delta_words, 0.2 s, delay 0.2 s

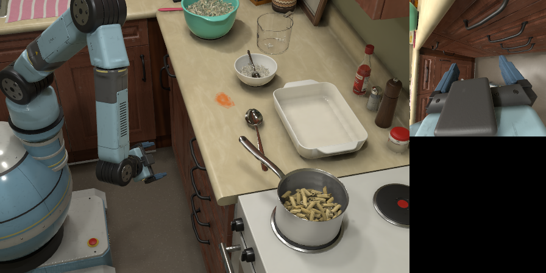R -154 1227 1231, 43 54 72, 39 61 -69, 94. Camera 2062, 0 67 74, 100 0 0

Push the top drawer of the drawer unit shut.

done
